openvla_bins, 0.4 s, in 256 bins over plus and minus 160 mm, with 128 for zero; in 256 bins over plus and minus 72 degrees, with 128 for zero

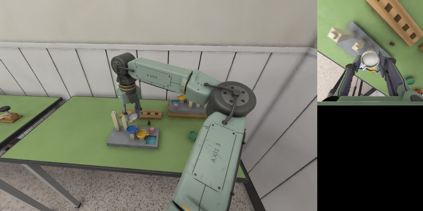R -125 47 597, 0 80 59, 80 -35 48, 46. Base. Camera 530, 0 -81 -59

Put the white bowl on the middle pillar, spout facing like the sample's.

129 133 131 128 128 128 85 128 128 128
